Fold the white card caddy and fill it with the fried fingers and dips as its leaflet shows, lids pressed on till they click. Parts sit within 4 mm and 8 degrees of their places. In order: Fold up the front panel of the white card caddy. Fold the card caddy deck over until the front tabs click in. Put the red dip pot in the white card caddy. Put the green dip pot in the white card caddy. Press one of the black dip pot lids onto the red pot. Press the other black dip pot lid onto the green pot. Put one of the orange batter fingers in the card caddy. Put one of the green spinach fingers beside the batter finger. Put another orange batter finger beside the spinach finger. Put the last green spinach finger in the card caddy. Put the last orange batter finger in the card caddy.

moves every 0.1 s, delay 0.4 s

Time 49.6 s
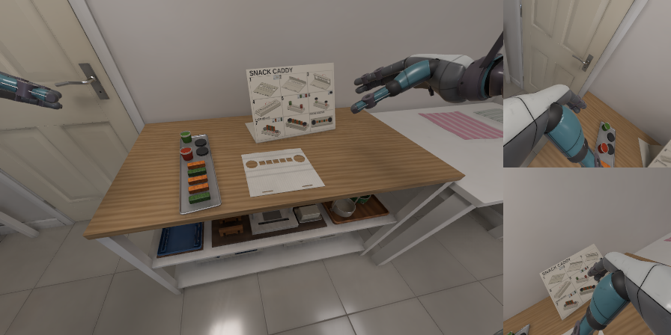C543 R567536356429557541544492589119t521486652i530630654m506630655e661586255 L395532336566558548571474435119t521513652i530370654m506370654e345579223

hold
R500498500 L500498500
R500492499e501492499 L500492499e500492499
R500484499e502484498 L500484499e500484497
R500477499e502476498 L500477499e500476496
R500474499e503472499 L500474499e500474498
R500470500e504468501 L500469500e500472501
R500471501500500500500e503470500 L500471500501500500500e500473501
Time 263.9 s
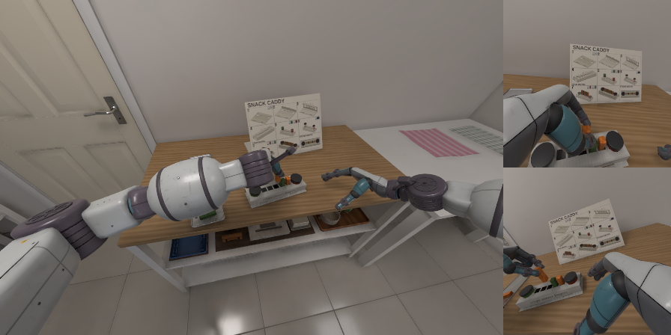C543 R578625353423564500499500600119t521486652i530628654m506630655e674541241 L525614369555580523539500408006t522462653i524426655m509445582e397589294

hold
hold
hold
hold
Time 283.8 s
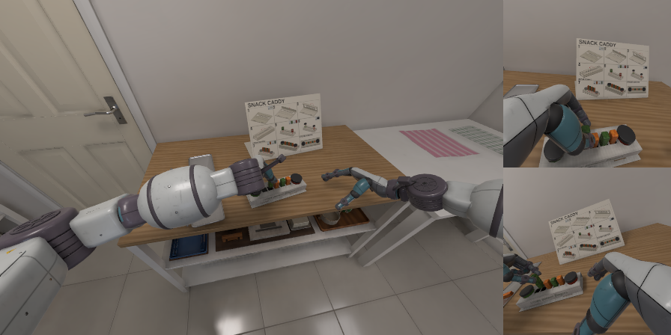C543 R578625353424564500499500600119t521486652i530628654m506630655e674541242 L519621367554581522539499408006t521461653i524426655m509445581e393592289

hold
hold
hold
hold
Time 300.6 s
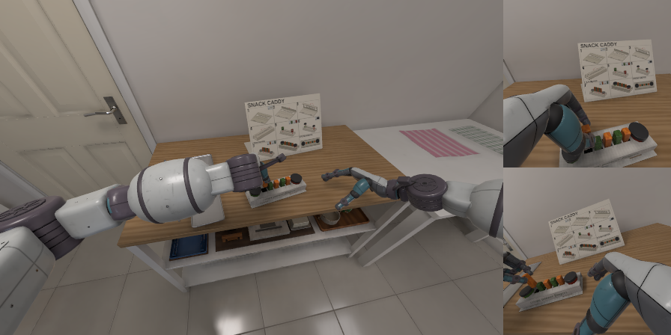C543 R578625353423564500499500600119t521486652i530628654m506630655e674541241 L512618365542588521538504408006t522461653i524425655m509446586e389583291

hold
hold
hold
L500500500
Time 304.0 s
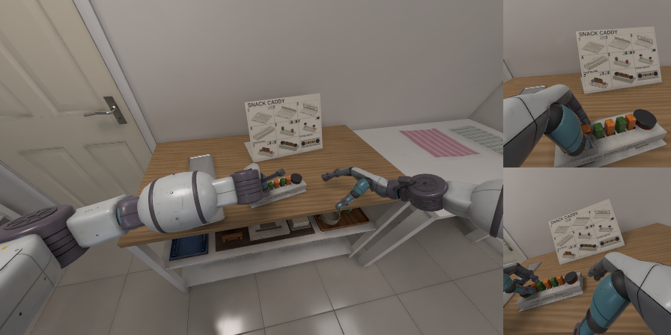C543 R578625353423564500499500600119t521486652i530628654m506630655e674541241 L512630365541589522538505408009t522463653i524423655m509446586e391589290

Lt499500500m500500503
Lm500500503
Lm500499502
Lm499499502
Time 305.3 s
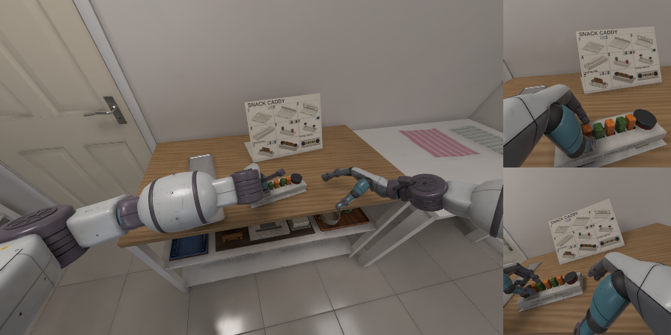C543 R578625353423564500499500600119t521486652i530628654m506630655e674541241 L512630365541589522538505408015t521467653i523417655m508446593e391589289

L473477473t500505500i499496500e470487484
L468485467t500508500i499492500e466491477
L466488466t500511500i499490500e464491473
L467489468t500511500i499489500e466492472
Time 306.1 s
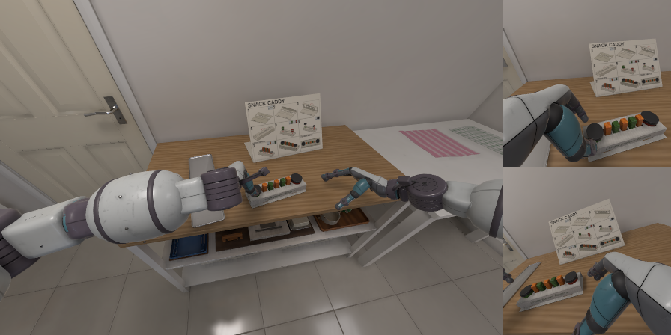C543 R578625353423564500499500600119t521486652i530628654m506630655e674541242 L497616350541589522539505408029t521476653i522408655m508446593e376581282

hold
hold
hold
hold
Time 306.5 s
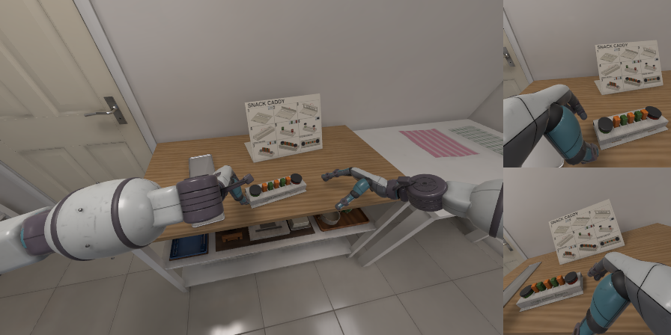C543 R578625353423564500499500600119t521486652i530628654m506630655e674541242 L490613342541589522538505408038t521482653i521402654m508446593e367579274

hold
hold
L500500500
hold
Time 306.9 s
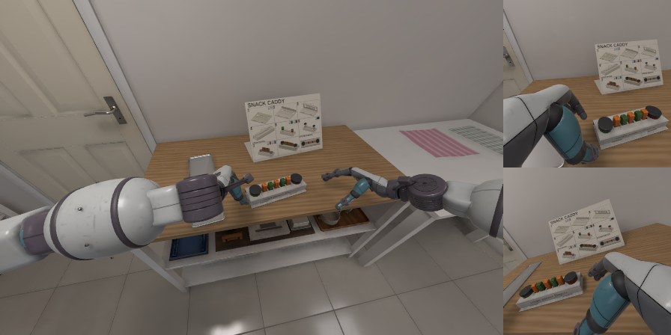C543 R578625353423564500499500600119t521486652i530628654m506630655e674541241 L490613342541589521538505408038t521482653i521402654m508446593e367579273

hold
hold
hold
hold
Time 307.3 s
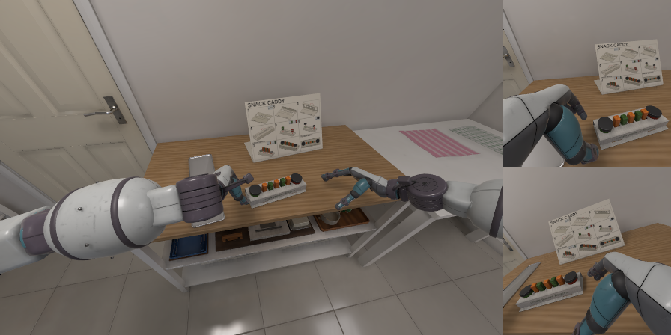C543 R578625353423564500499500600119t521486652i530628654m506630655e674541241 L490613342541589521538505408038t521482653i521402654m508446593e367579273

hold
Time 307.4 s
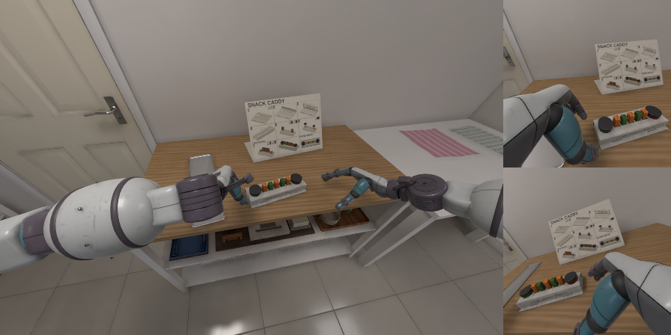C543 R578625353423564500499500600119t521486652i530628654m506630655e674541241 L490613342541589521538505408038t521482653i521402654m508446593e367579273

hold
hold
hold
hold
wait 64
done
